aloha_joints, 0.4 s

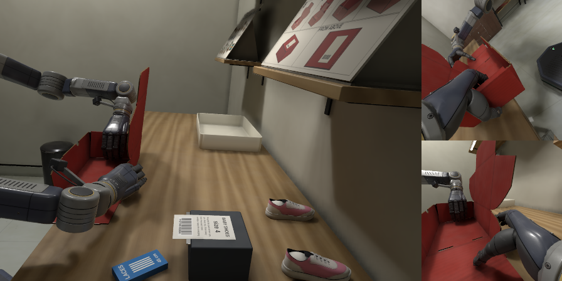R joints 46 50 -59 44 123 -73 -57, 584 -193 837, -7 79 -61, 76 44 48, 96, tips 25 -11 122, 21 106 124, 4 106 125, -13 107 122, -28 105 102. L joints 15 69 -66 42 99 -86 -87, 561 51 828, -2 -7 -100, 31 95 -7, 43, tips 15 -12 124, 21 -71 125, 4 -70 126, -12 -70 121, -28 -72 109. Torso joints 518. Base. Camera 605 -908 1193, 30 91 -30, 95 -28 9
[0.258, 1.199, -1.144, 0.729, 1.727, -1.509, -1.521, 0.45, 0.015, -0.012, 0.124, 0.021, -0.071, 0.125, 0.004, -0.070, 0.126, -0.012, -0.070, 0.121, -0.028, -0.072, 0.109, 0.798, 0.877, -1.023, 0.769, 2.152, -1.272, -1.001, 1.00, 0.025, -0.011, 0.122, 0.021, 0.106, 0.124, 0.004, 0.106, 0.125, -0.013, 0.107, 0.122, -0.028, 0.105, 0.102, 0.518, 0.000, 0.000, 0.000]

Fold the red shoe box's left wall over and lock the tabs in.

[0.250, 1.202, -1.144, 0.726, 1.730, -1.508, -1.519, 0.06, 0.016, -0.040, 0.123, 0.022, -0.059, 0.125, 0.004, -0.058, 0.126, -0.013, -0.057, 0.122, -0.028, -0.076, 0.109, 0.790, 0.856, -1.013, 0.751, 2.159, -1.272, -1.049, 1.00, 0.011, -0.015, 0.120, 0.021, 0.106, 0.124, 0.004, 0.106, 0.125, -0.013, 0.107, 0.122, -0.028, 0.104, 0.102, 0.517, 0.000, 0.000, 0.000]
